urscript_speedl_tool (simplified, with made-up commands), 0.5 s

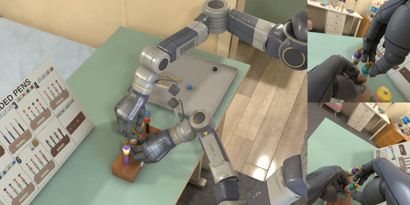R -63 955 852, 0 100 0, -68 1 -73, 16, tips 15 31 125, 24 63 126, 6 62 125, -10 41 66, -22 39 60. L -63 1025 854, -69 57 44, 54 0 84, 4, tips 15 -39 124, 21 -57 125, 4 -60 125, -12 -53 122, -27 -55 109. Base. Camera 1111, 0 70 72, 100 0 0

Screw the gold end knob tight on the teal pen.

right: speedl(in_tool([-0.001, 0.001, -0.001, -0.01, 0.00, -1.26]), a=5)
right: rq_move(251)
right: set_thumb([0.000, 0.016, 0.000])
right: set_index([0.000, -0.022, -0.002])
right: set_middle([0.000, -0.014, 0.000])
right: set_ring([0.000, 0.000, 0.000])
right: set_little([0.000, 0.000, 0.000])
left: speedl(in_tool([0.000, 0.000, 0.001, 0.00, 0.00, 0.00]), a=5)
left: rq_move(255)
left: set_thumb([0.000, 0.000, 0.000])
left: set_index([0.000, 0.000, 0.000])
left: set_middle([0.000, 0.000, 0.000])
left: set_ring([0.000, 0.000, 0.000])
left: set_little([0.000, 0.000, 0.000])
set_base([0.000, 0.000, 0.000])
